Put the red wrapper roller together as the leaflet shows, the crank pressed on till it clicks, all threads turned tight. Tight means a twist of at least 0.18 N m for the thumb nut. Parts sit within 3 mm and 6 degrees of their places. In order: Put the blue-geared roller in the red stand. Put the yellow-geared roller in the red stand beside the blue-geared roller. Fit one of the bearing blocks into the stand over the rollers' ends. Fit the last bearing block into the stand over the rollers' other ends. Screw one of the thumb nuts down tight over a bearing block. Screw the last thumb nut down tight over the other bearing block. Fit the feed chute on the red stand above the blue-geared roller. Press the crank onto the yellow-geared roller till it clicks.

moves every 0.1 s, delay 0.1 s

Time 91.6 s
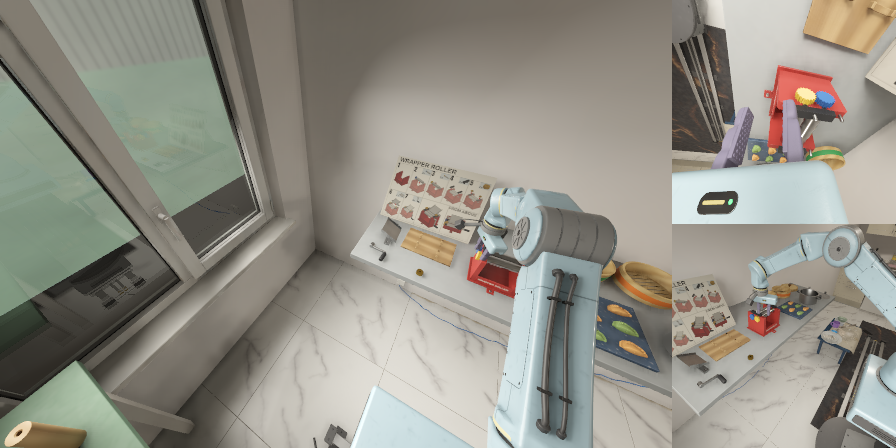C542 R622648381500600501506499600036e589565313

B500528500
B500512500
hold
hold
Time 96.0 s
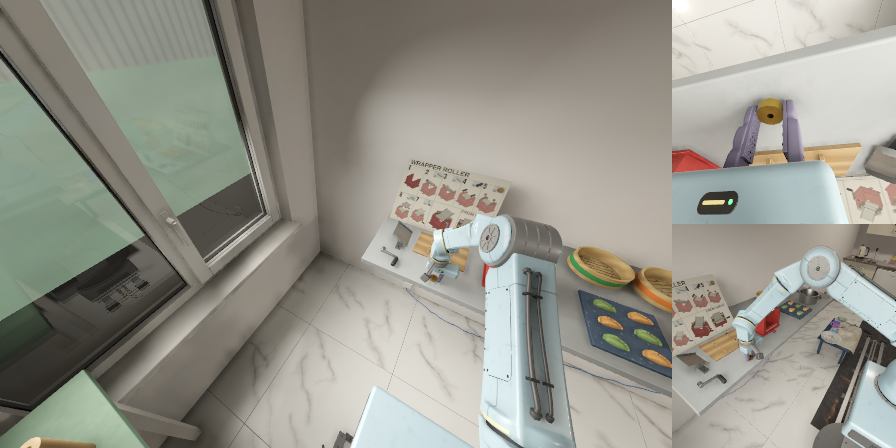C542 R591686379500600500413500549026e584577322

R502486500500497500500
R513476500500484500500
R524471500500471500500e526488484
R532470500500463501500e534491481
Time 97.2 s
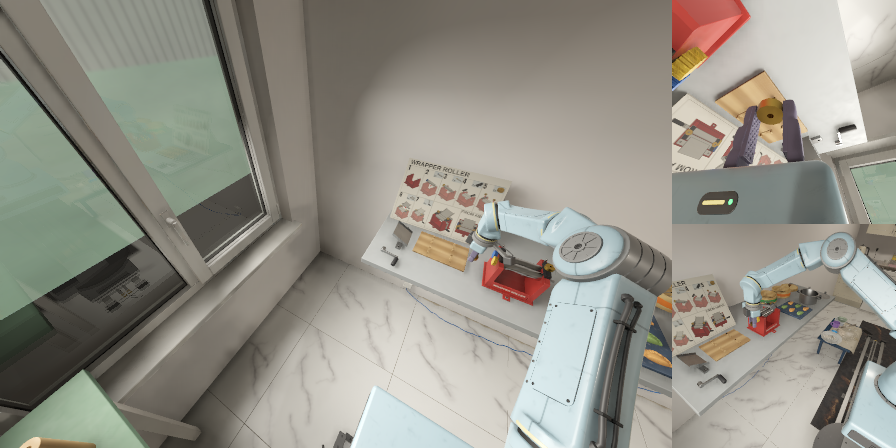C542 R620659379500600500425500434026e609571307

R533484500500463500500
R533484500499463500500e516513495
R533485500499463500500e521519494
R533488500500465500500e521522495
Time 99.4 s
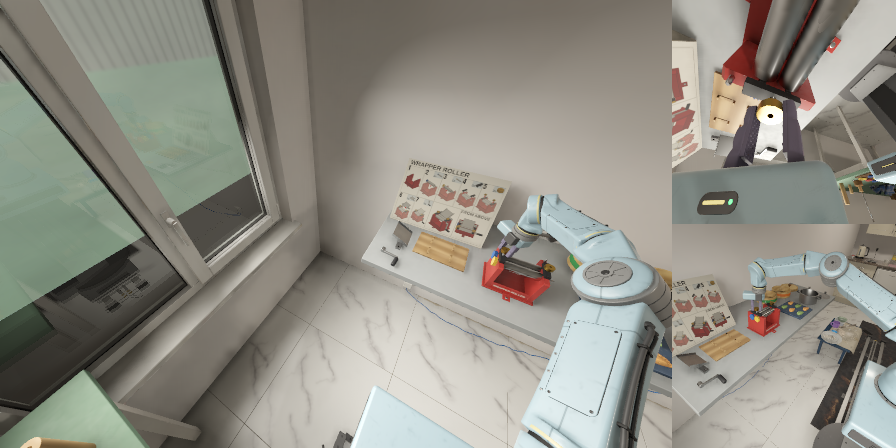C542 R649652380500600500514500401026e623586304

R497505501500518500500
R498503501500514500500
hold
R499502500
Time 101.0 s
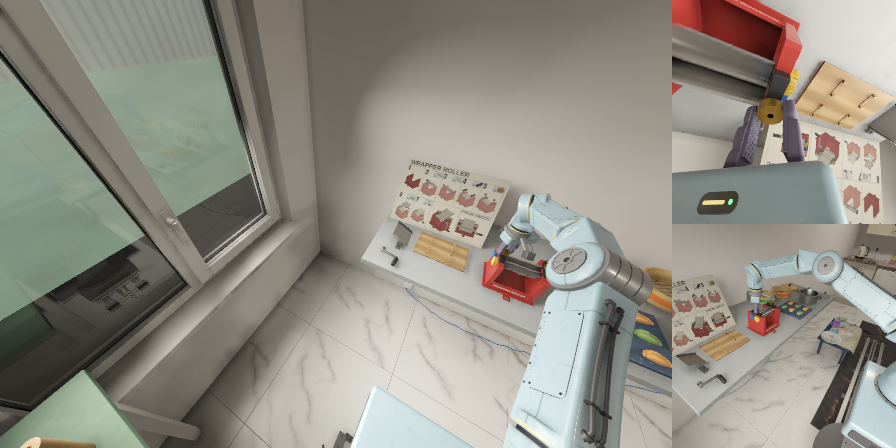C542 R646654383500600500400500500026e614584310

R502500506500554501500
R504500505500553500500
R504500505500553500500
R505500504500555501500
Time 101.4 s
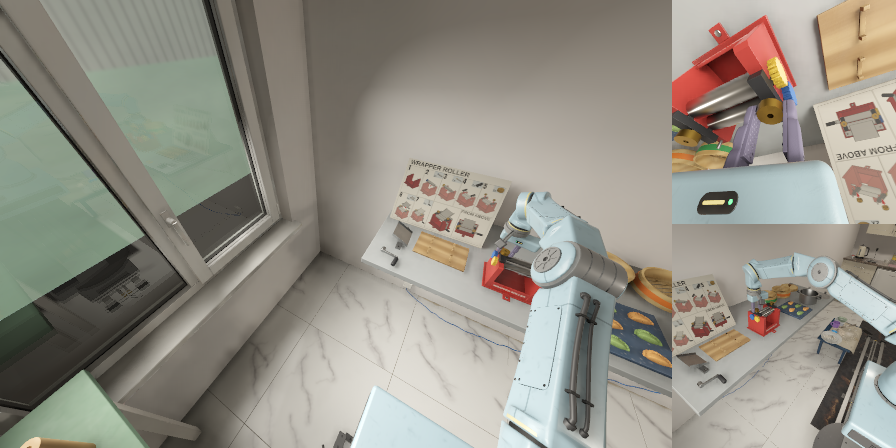C542 R647654386500600500431500573026e611587314

R506499503500555500500
R506499501500553500500
R506499500500554500500
R506499499500554500500e502504500
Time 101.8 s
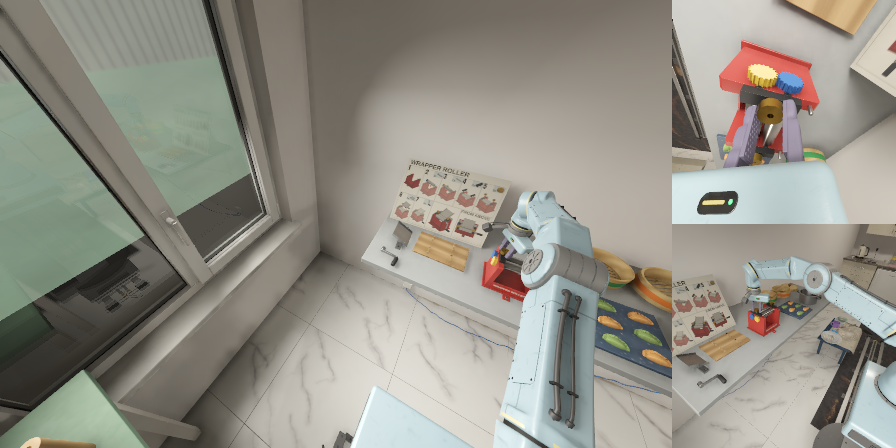C542 R650654386499600500507500600026e610591316

R505499498500553500500
R504499497500551500500
R504499496500550500500
R503499496500549500500
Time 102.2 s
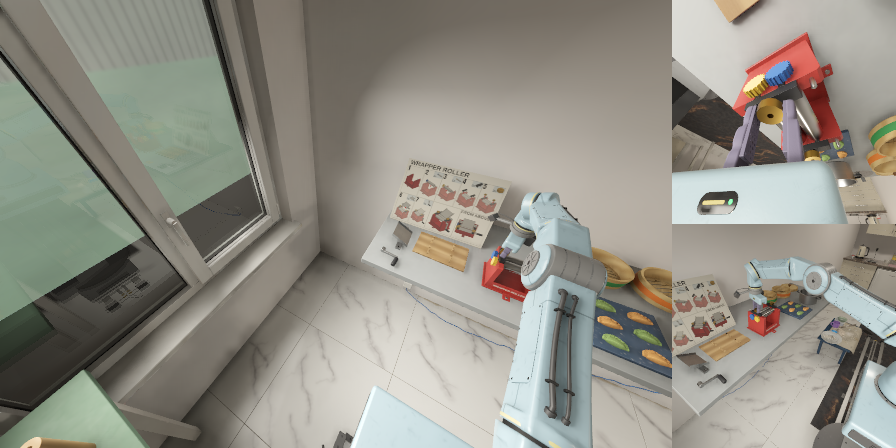C542 R652654385500600500577500564027e610591316

R501499495500549500500
R500499495501550500500
R499499495501550500500
R499499495500549500500
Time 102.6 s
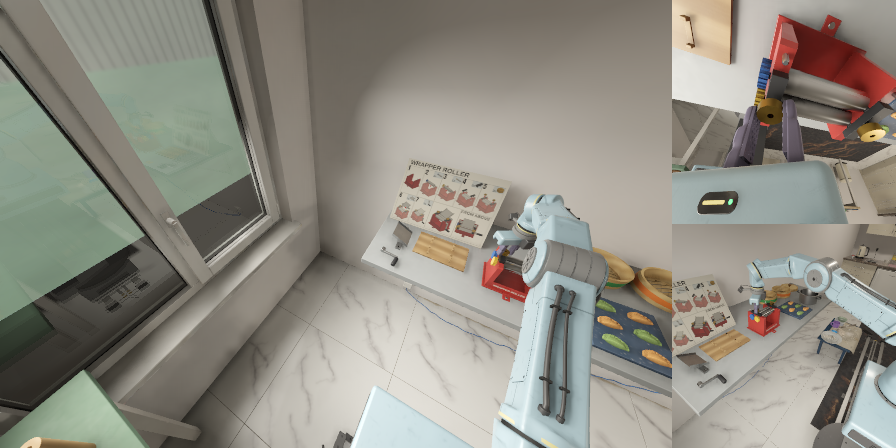C542 R652654383500600500600500503026e608588316

R498499496500543500500
R498499497500536500500
R499499499500521500500
R500499500500508500500
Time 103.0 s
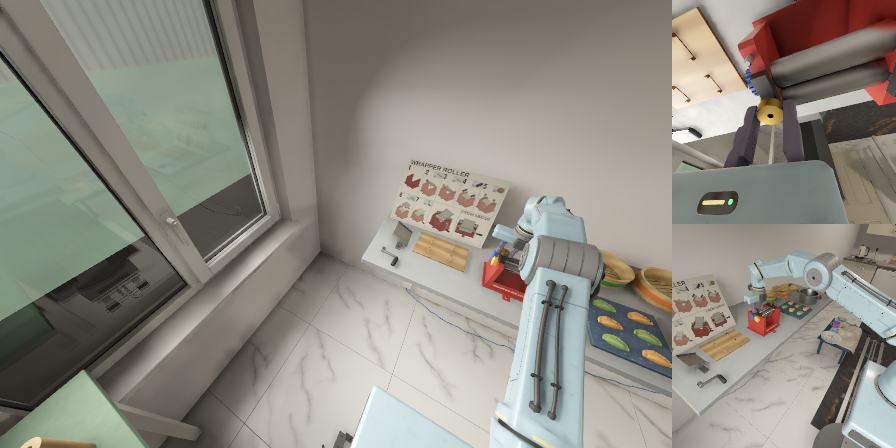C542 R651654381500600500579500439026e605585317

hold
hold
R503499501500487500510
R505498503500472500508
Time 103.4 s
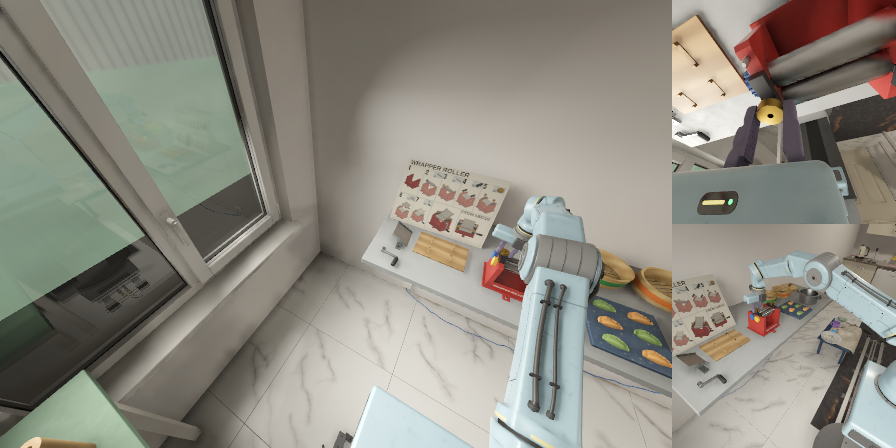C542 R651654381500600500579500438026e604584317

R505498505500461500500
R503501506500454500500
R501501506500452500500
R500500506500451500500
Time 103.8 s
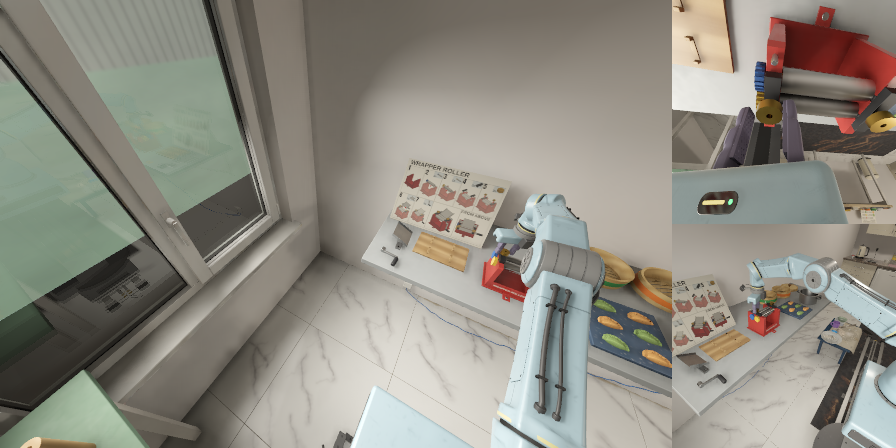C542 R653654383500600500600500495035e607588317

R498500507500451500500
R497501506500451500500
R496500505500451500500
R495499505500450500500
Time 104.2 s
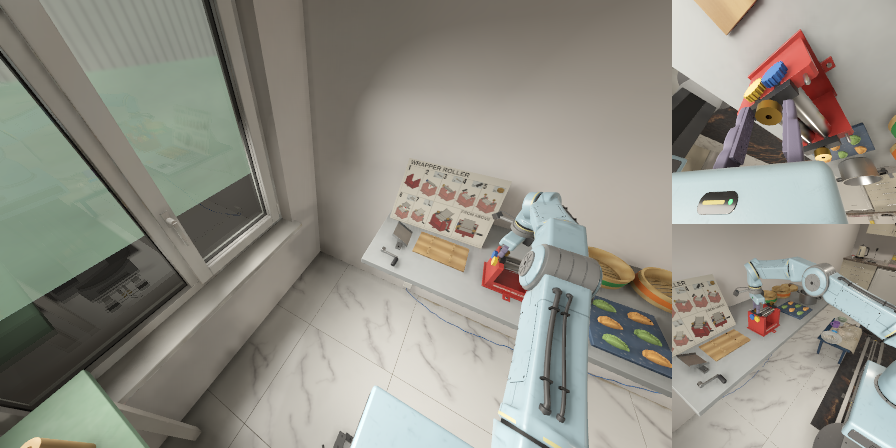C542 R652654386499600501581500558035e609592317

R494500504500448500500
R493501502500448500500e503497497
R492500501500447500500
R492500500500446499500
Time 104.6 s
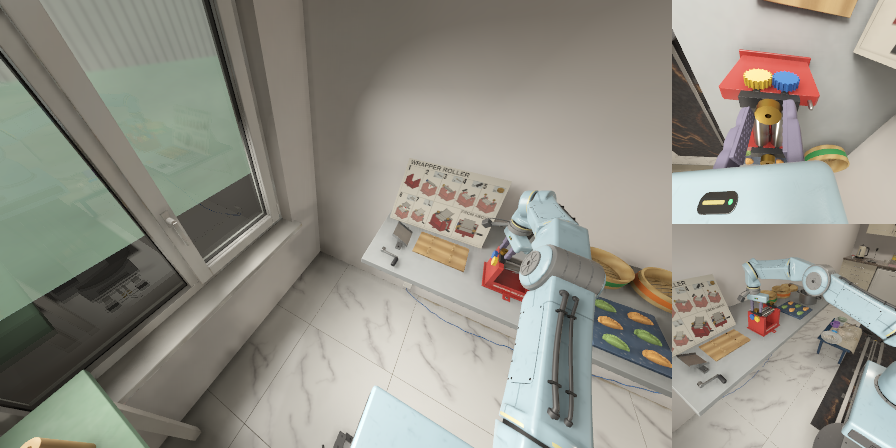C542 R649654387499600501506499600035e610592317

R493500499500446499500
R493499496500446500500
R494500495500447500500
R495500494500445500500
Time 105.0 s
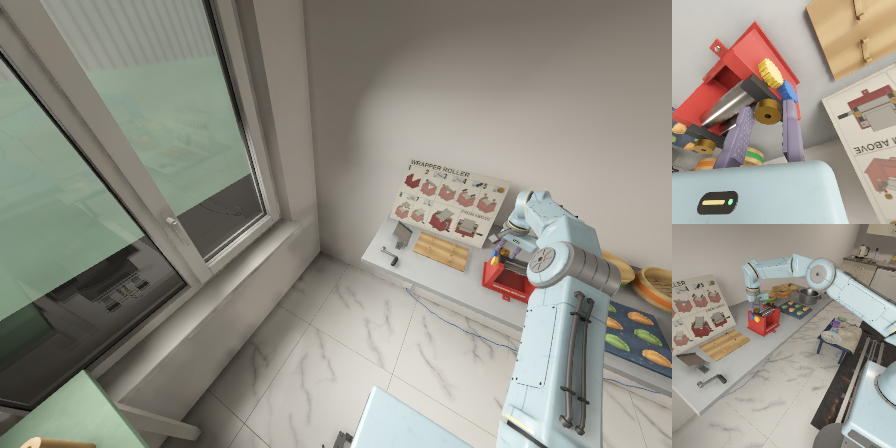C542 R646654386499600500440499580035e610588314

R497500493500447500500
R498500493500446500500
R499499492500446500500e511493488
R501500493500447500500
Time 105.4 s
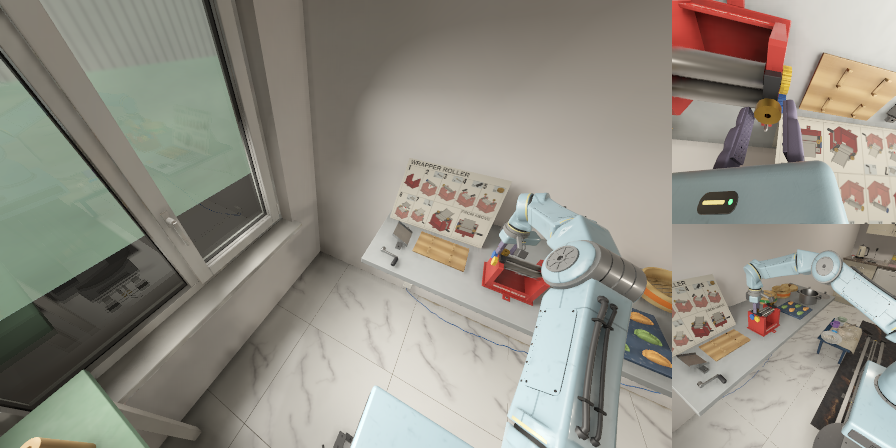C542 R645653383499600500400499498035e613583311

R504500493501448500500
R504500494501448500500
R505500494500450500500
R505501495500451500500
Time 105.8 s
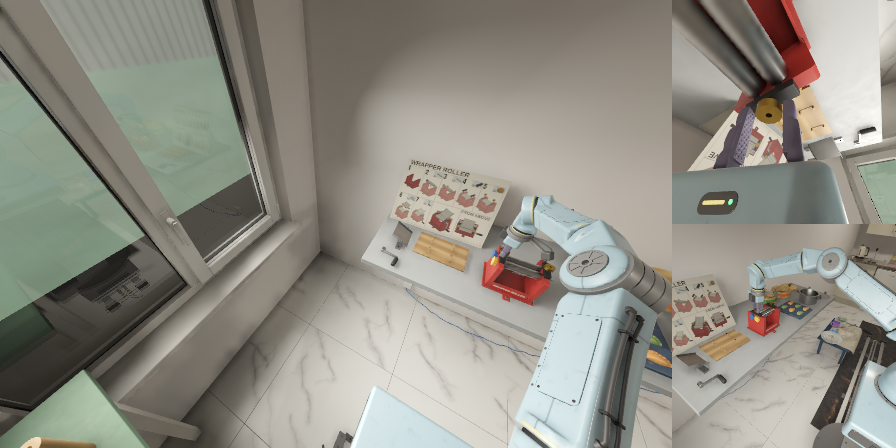C542 R646653380499600501431500428035e618582306

R506501497500451500500e511507493
R507500498500453500500
R507500500500456500500
R505499502500463500500
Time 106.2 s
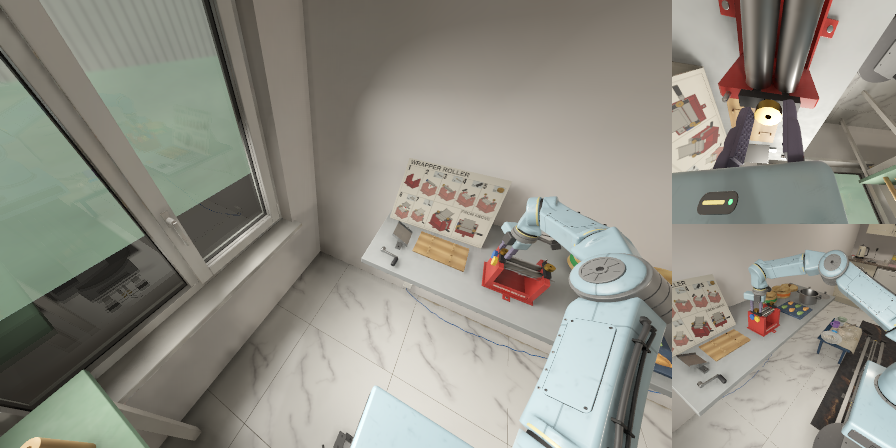C542 R648654379499600500489500401035e621584304

R503500503500475500489
R501501502500488500500
R500500501
hold
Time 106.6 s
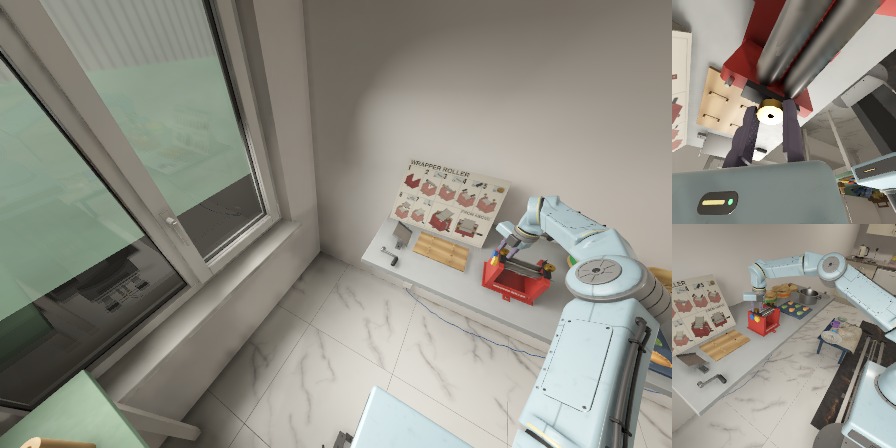C542 R650653380499600500529500404027e622586305

hold
R500500500500501500495
R499500500500508500500
R497500500500520500500
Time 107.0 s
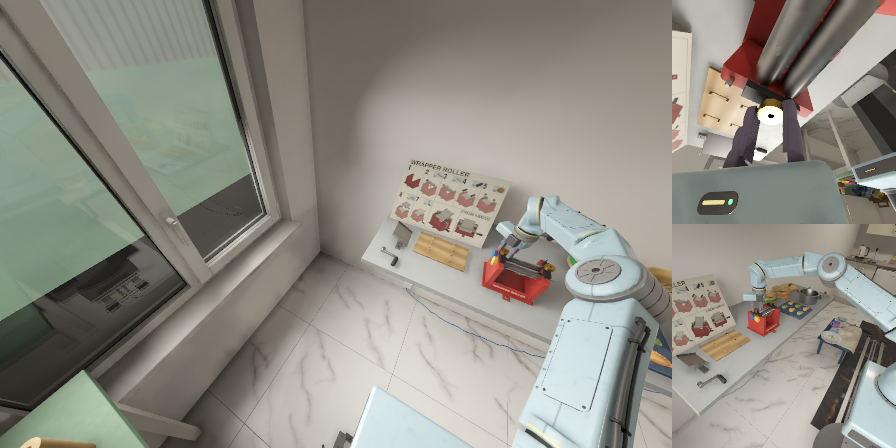C542 R650653380499600500527500404027e622586305

R496500500500532500500
R495500501500542500500e487489506
R494500502500548500500e485489508
R494500503500550500500
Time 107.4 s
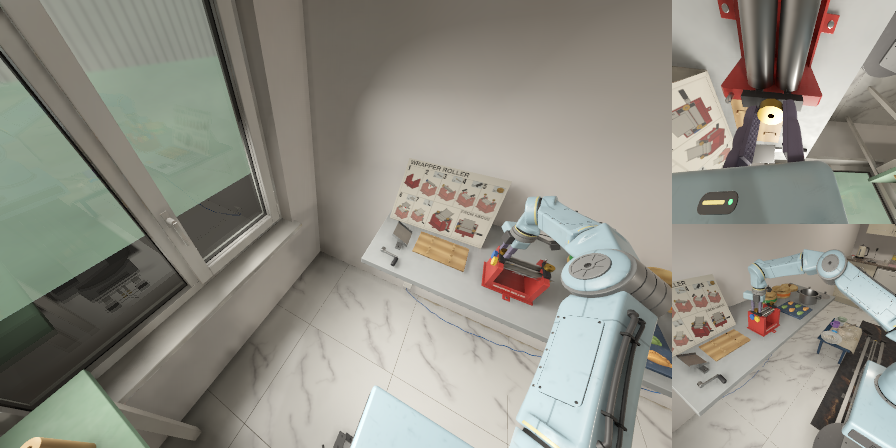C542 R648654380499600500474500404027e619584306

R495500504500549500500
R496500505500551500500
R497500506500551500500
R498500507500551500500
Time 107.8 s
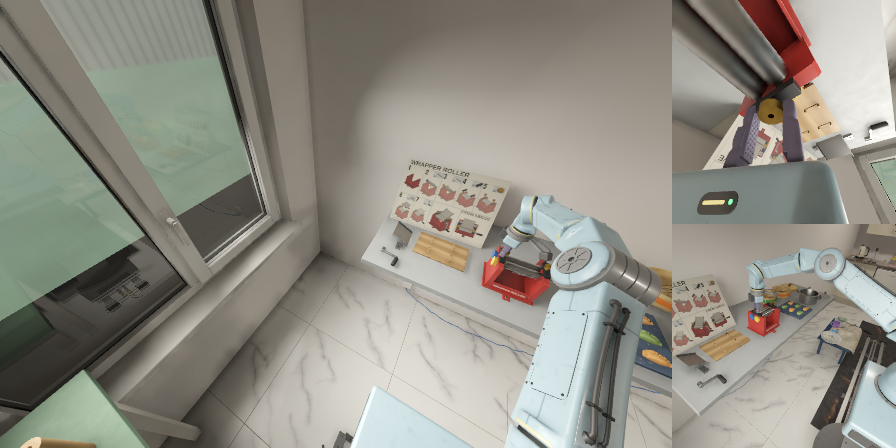C542 R646654381499600500414500449027e615582309

R499500507500553500500
R500500507500554500500
R501500507500554500500
R503500507500554500500
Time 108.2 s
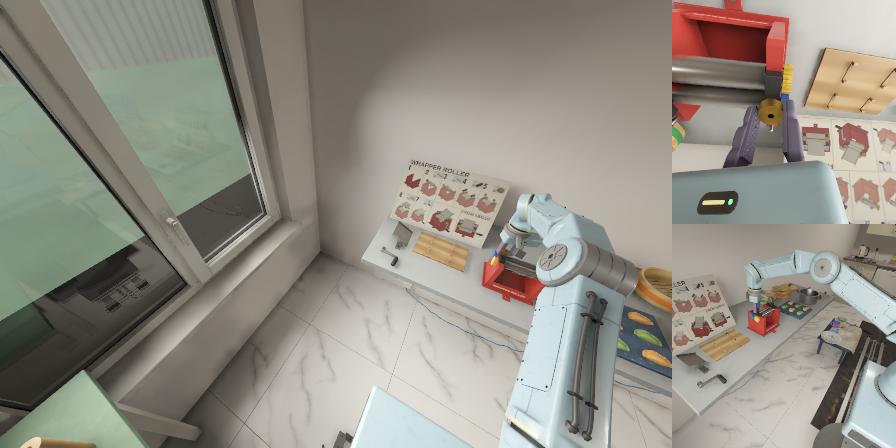C542 R646654384500600501404499527027e611583312

R504500506500554500500
R505500505500553500500
R506500504500554500500
R506500503500555500500
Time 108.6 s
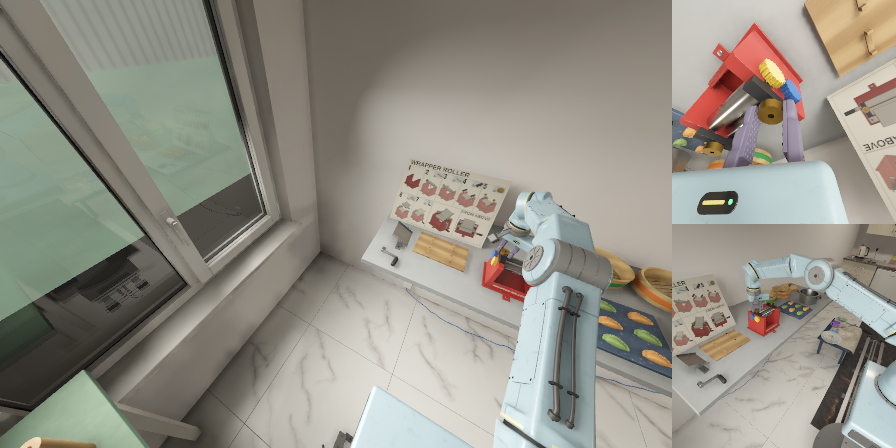C542 R647654386500600500455500589027e608587316

R506499501500553500500
R506499500500553501500
R506499498500553500500
R505499497500552500500
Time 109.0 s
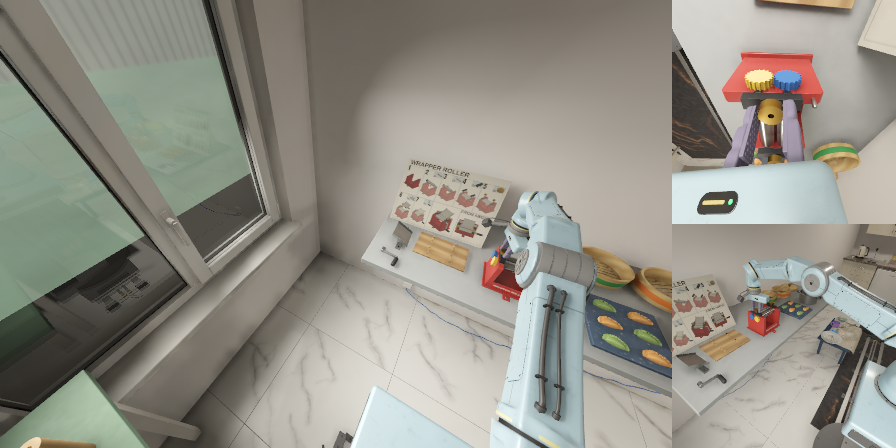C542 R650654386499600500525500597027e607591318

R505500496500552500500
R504500495500553500500
R502500495500552500500e499494498
R501500494500551500500e498492498
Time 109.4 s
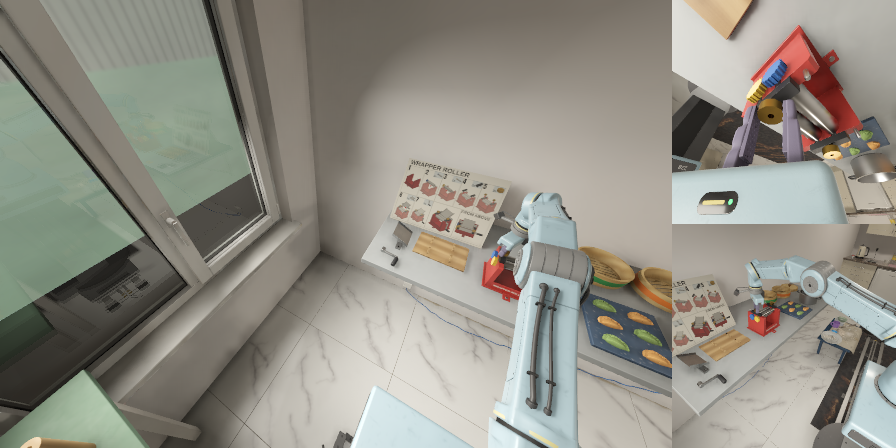C542 R652654385500600500587500550027e606591318

R500500494500552501500e494492499
R499500494500552500500
R498499494500548500500
R497499496500539501500
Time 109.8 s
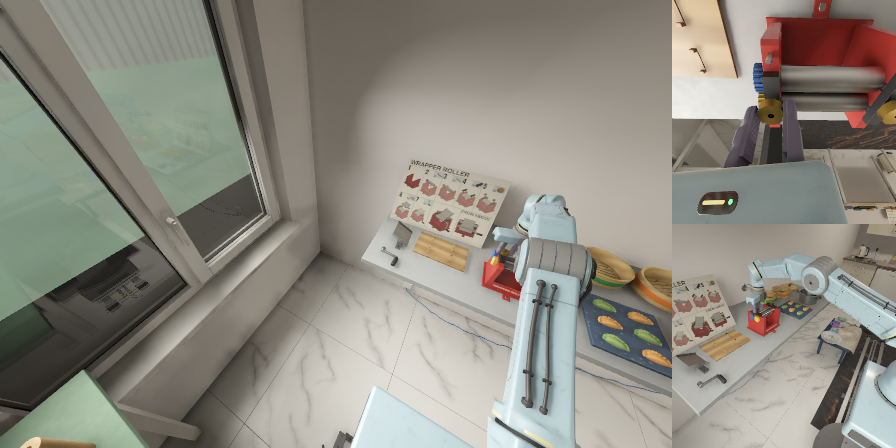C542 R652654382500600501594500465027e604587318

R498499497500528500500
R498499499500513500500
hold
R499499500
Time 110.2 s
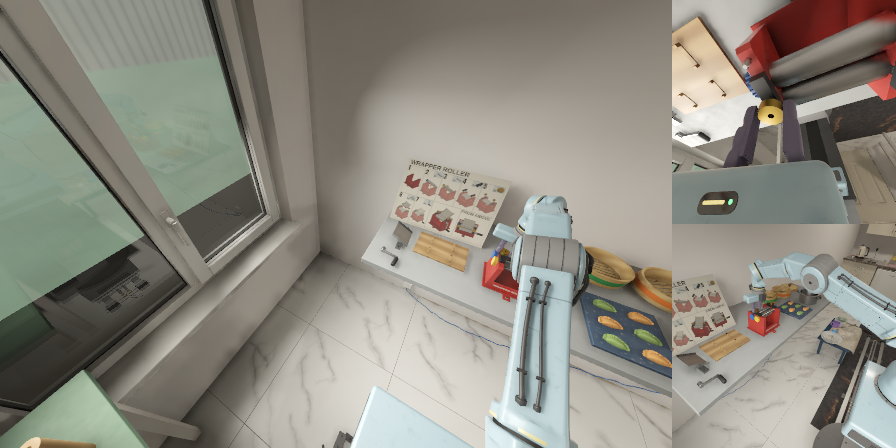C542 R652654381500600500577501436027e601586319

hold
R500499500500494500510
R503499501500481500508
R504499502500467500500
R504500504500457500500
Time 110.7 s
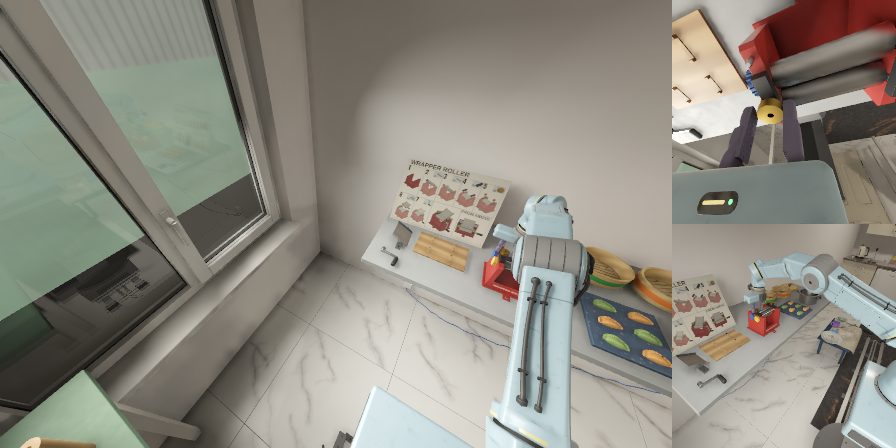C542 R652653381500600501585501447035e602586319

R502500506500452500500
R500500508500449500500
R499500508500447500500
R498501506500449500500
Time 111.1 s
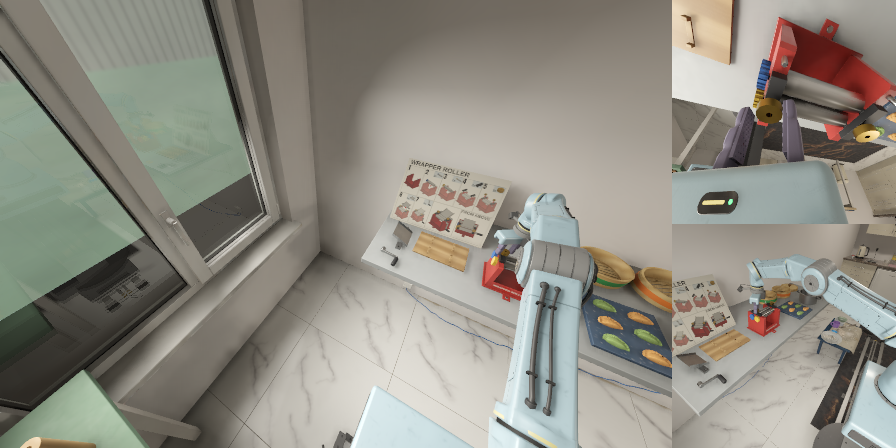C542 R653653384499600501599500515035e606590318

R496500506500448500500
R495500506500448500500
R494500504500449500500
R493501503500448499500
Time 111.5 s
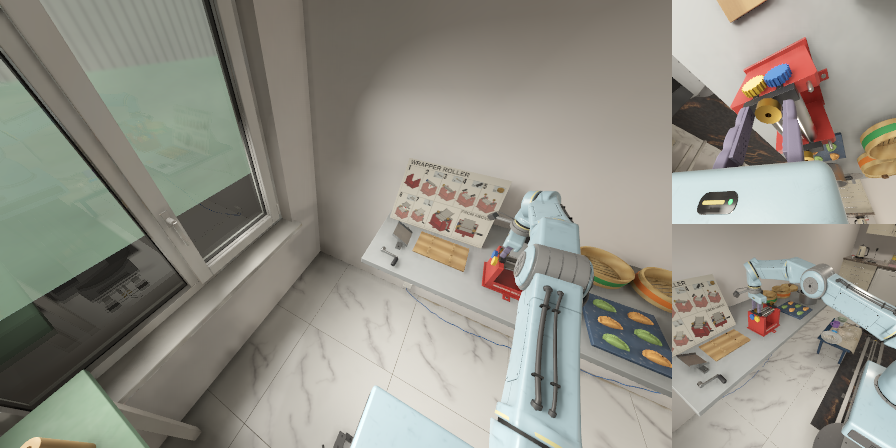C542 R651653387499600501559500581035e608593318

R493500502500447499500
R492500500500446500500
R493499498500447500500
R493499497500445500500
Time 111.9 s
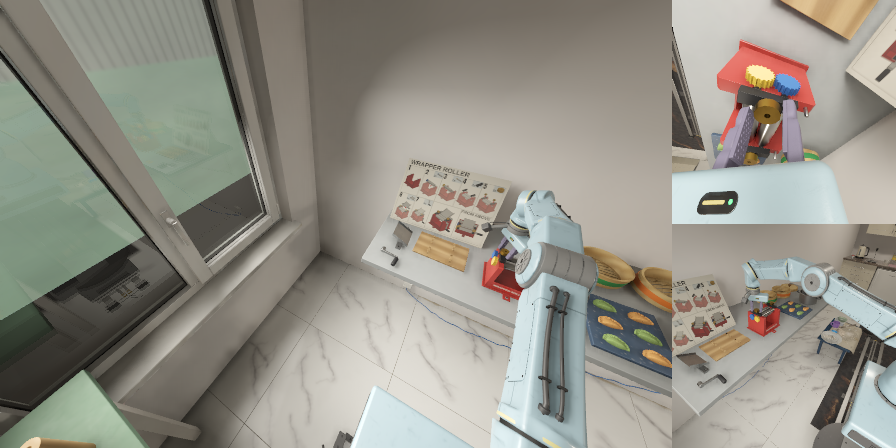C542 R648654387499600501483499599035e607591317

R494500496500446500500
R495500494500446500500
R496500493500445499500
R497500493500446499500e509489489
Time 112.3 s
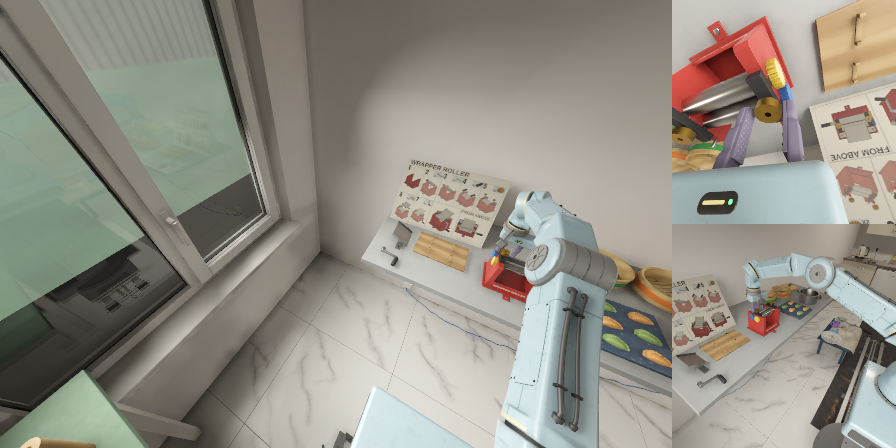C542 R645653385499600500415499553035e608585315

R499500492500446500500
R501500492500447500500
R502500493500448500500
R503500493500448500500
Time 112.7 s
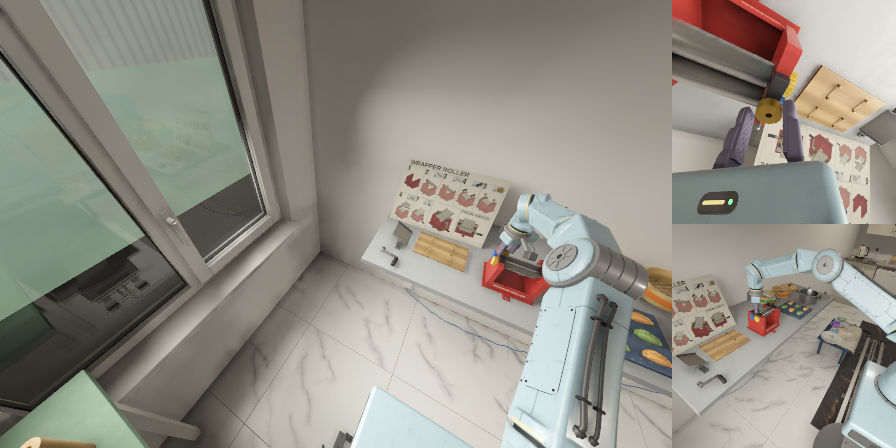C542 R645653382500600500403500474035e612581310

R505500494500450500500
R506500496500451500500
R506501497500452500500
R507501498500452500500e512507493
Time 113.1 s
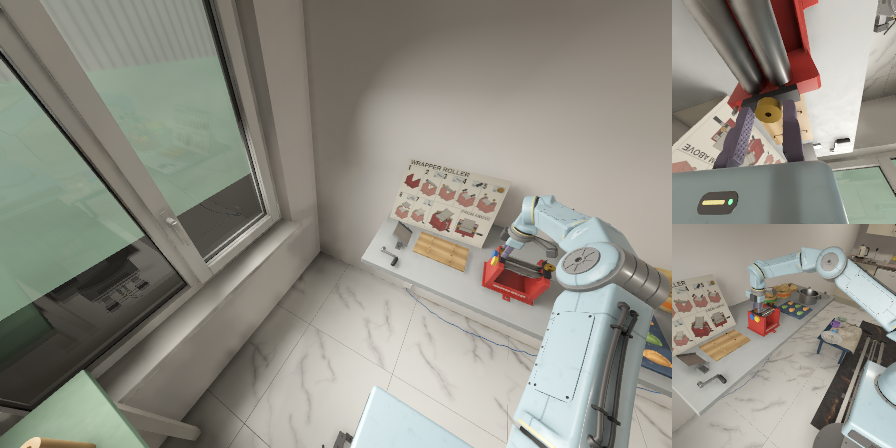C542 R647653380500600500449500414035e616581307

R506500499500455500497
R506500501500461501500
R503500503500470501491
R502500502500485500500
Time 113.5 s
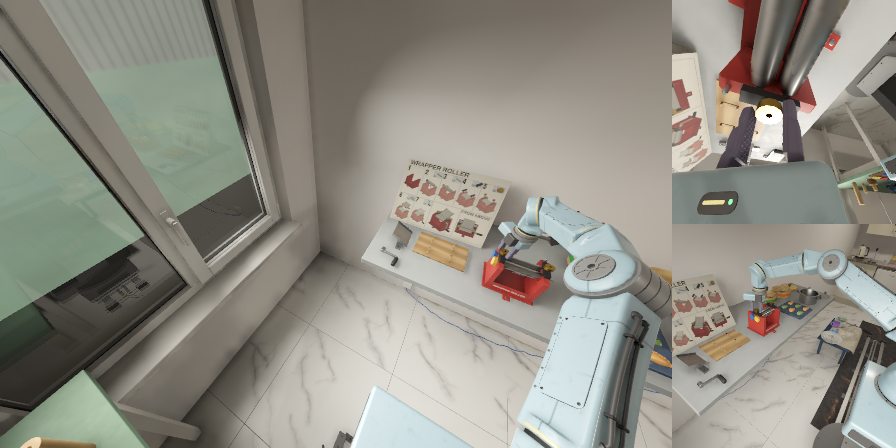C542 R649654380499600500515500401032e620584306

hold
hold
R500500500501504500496
R498500500501516500500
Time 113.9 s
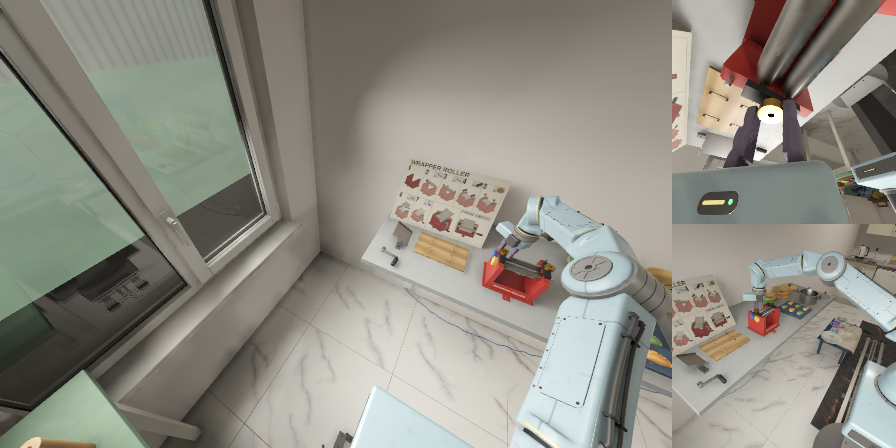C542 R650654380499600500528500404027e620585306

R497500500500529500500
R495500501500540500500e490493505
R495500501500547500500
R495500503500548500500
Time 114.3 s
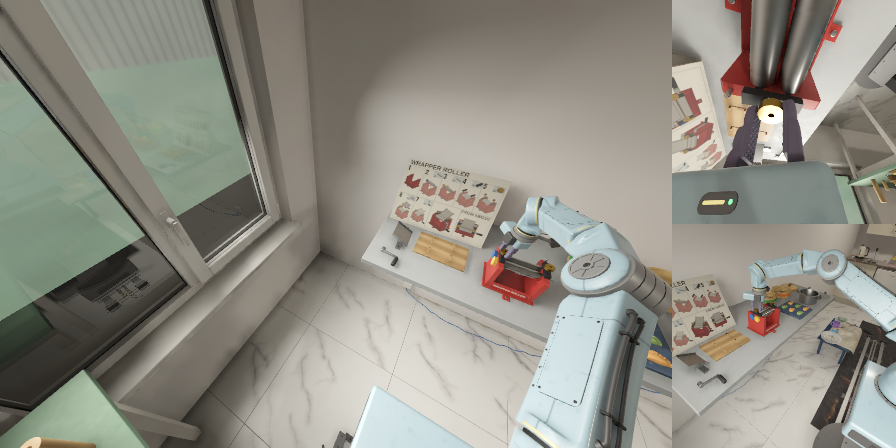C542 R649654380499600501488501401026e618583307

R495500503500549500500
R496499504500550500500
R496499505499551500500
R497499506499551500500
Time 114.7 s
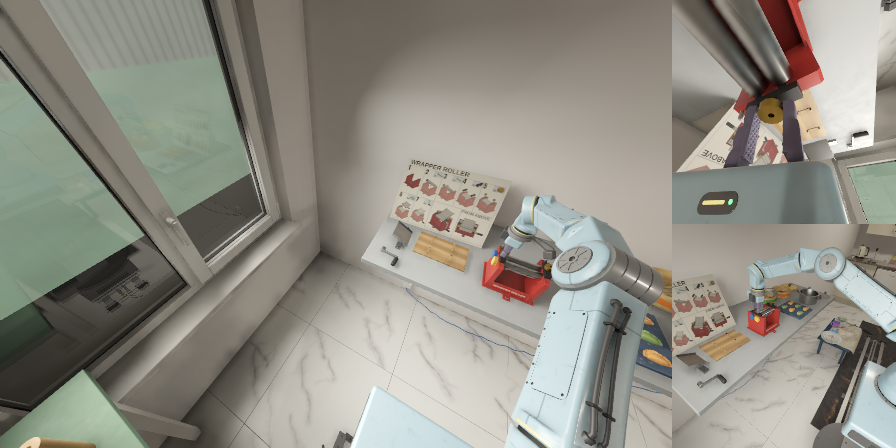C542 R646653381499600501423500436026e614581309

R498499507500553500500
R500499507500554500500
R501499507500555500500
R502499507500554500500
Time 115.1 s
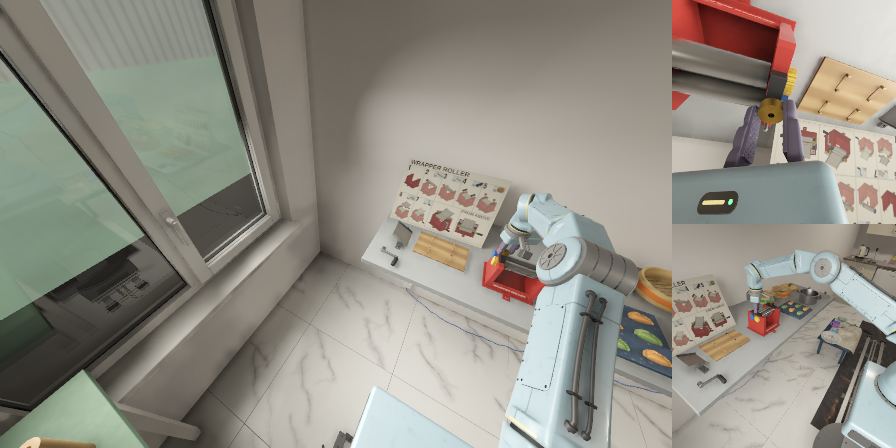C542 R646653383499600500400499501027e610583313

R503499506500554500500
R504499505500553500500
R505499504500555500500
R506499503500554500500
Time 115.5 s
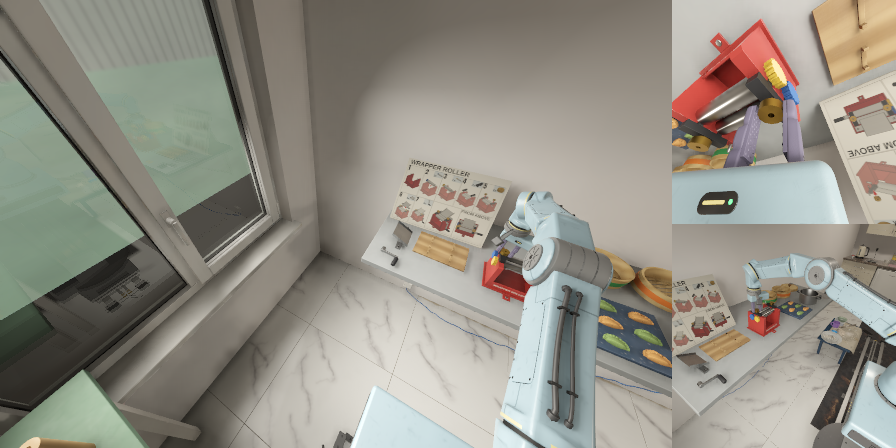C542 R647654386499600500441499581027e607587316

R506499502500554500500
R506499500500553500500
R506499499500553500500
R505499498500552500500
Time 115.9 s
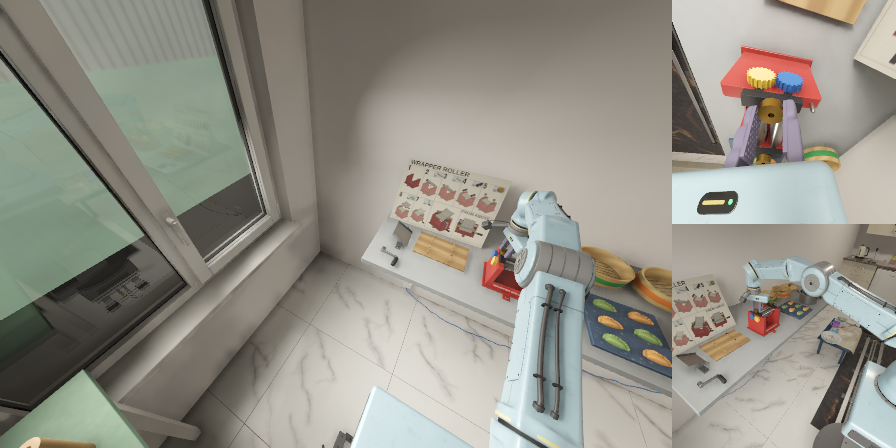C542 R650654386499600500519500598027e606591318

R505499497500552500500
R504499496500552500500
R503499495500551500500
R502499495500551500500e498493499
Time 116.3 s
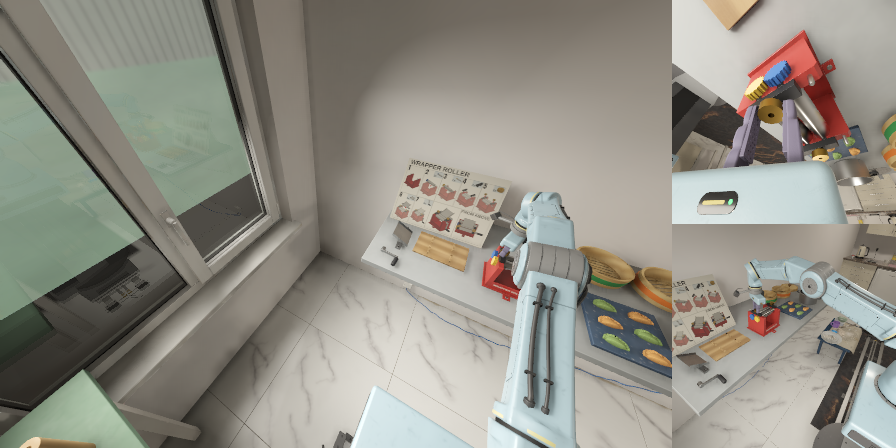C542 R652654385500600500578500563027e605591319

R500499494500552500500
R499499494500553500500
R498499494500551501500
R498499496500542500500
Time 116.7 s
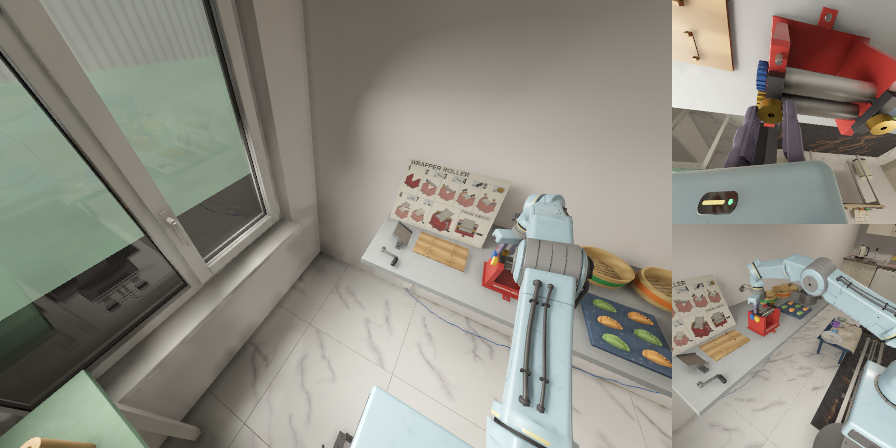C542 R652654382500600500598500480026e603588319

R498499497500532500500
R498499498500518500500
hold
hold
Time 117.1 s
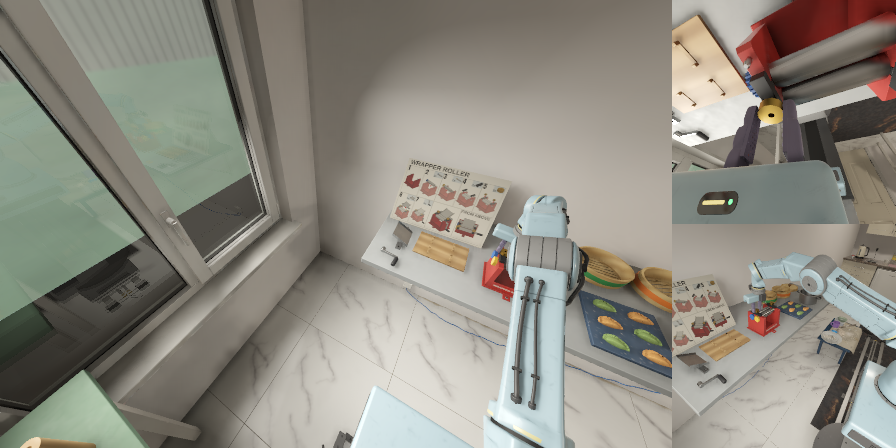C542 R652654381500600500578501437026e600586320

R502499501500486500510
R504499502500472500508
R504499504500460500500
R503500506500451500500
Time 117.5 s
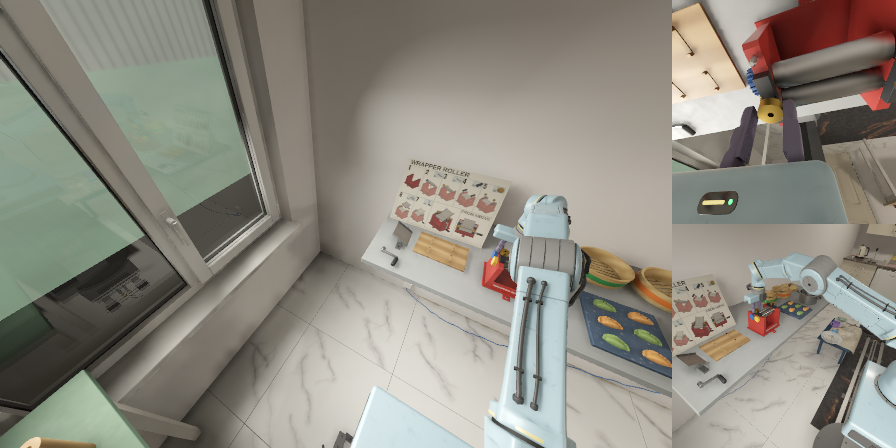C542 R652654381500600500588501453035e602587319

R501500507500448500500
R500500507500449500500
R498501507500449500500
R497500506500450500500
